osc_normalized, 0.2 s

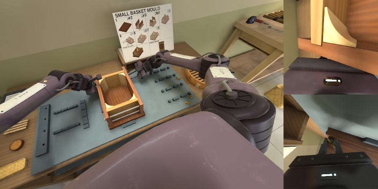R 608 -280 70, 38 79 -49, -90 19 -39, 22. L 653 -50 70, 43 -34 -84, -85 16 -50, 16. Base. Head -35 56. Camera 115 -43 638, 46 -32 -83, -57 -82 0

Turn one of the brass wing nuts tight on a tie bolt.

[0.003, -0.002, 0.002, -0.147, -0.431, 0.267, 0.16, 0.000, 0.000, 0.000, 0.000, 0.000, 0.000, 1.00, 0.000, 0.000, 0.000, 0.000, 0.000]
